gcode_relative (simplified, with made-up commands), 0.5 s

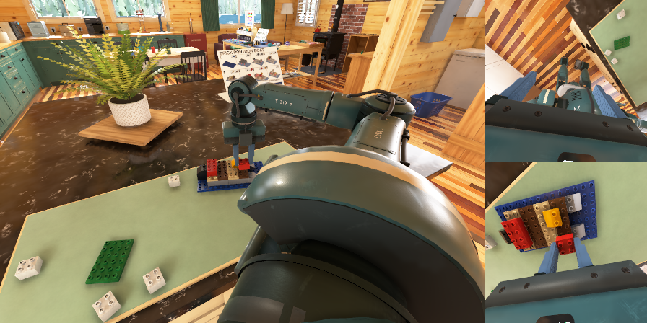R 301 -558 92, 0 0 -100, -83 -56 0, 31. L 312 164 487, 0 0 -100, 0 -100 0, 110. Base. Head -64 35. Camera 68 -79 461, 36 -73 -57, -90 -44 0

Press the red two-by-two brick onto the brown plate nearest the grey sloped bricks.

T1 G91 G1 X1.1 Y0.8 Z-13.8 A0.0 B0.0 C0.0 S0.0
